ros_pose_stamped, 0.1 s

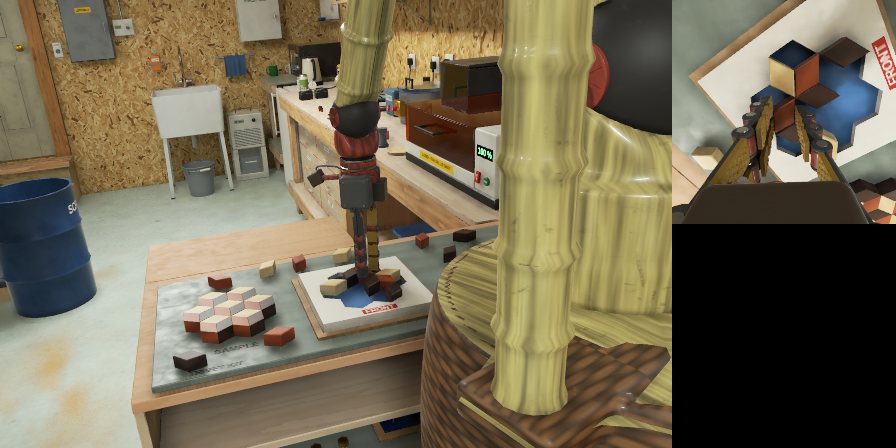R 558 -84 59, 0 0 -100, -67 75 0, 25. Base. Camera -221 449 499, 80 -49 -35, -55 -83 -7
pose: {position: {x: 0.5584, y: -0.0842, z: 0.0595}, orientation: {x: 0.357, y: -0.934, z: -0.001, w: 0.001}}
gripper: {position: 0.0252}
base: {forward: 0.0000, left: 0.0000, turn_left: 0.000}

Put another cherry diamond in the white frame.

pose: {position: {x: 0.5585, y: -0.0845, z: 0.0596}, orientation: {x: 0.357, y: -0.934, z: -0.001, w: 0.002}}
gripper: {position: 0.0396}
base: {forward: 0.0000, left: 0.0001, turn_left: 0.000}
